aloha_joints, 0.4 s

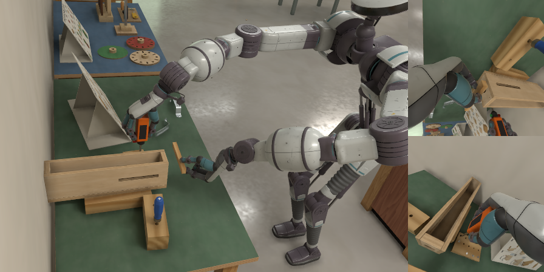R joints 111 0 -93 39 67 -59 44, 1014 104 1030, -1 -1 -100, 100 5 -1, 36, tips 23 30 153, 31 86 155, 6 87 155. L joints 119 52 -124 97 -112 14 33, 867 219 965, 84 -54 -8, 11 3 99, 6, tips 22 -40 153, 24 -76 155, 9 -56 79. Torso joints 485. Base. Camera 1193 1219 1888, -29 -75 -60, -96 26 13
[2.084, 0.903, -2.161, 1.700, -1.947, 0.246, 0.578, 0.05, 0.022, -0.040, 0.153, 0.024, -0.076, 0.155, 0.009, -0.056, 0.079, 1.935, -0.003, -1.627, 0.686, 1.166, -1.027, 0.768, 0.30, 0.023, 0.030, 0.153, 0.031, 0.086, 0.155, 0.006, 0.087, 0.155, 0.485, 0.000, 0.000, 0.000]

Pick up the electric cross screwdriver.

[2.054, 0.877, -2.129, 1.639, -1.839, 0.250, 0.472, 0.00, 0.025, -0.060, 0.147, 0.027, -0.056, 0.148, 0.009, -0.056, 0.079, 1.903, -0.008, -1.642, 0.684, 1.143, -0.980, 0.781, 0.18, 0.028, 0.068, 0.140, 0.030, 0.059, 0.146, 0.007, 0.074, 0.150, 0.487, 0.000, 0.000, 0.000]
